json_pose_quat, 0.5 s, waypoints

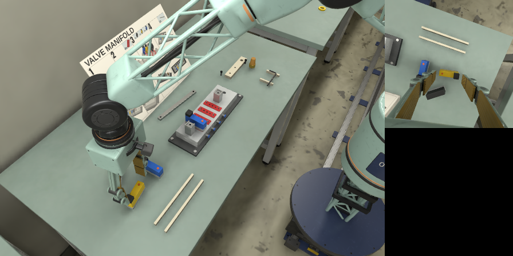R 727 -651 971, 0 0 -100, 98 19 -1, 88. Camera 969 -280 1733, -52 -35 -78, -56 83 0
{"arm": {"position": [0.727, -0.651, 0.971], "rotation": [0.001, -0.635, -0.772, 0.002], "gripper": 0.088}}

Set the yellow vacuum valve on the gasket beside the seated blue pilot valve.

{"arm": {"position": [0.727, -0.651, 0.924], "rotation": [0.000, -0.639, -0.769, 0.002]}}
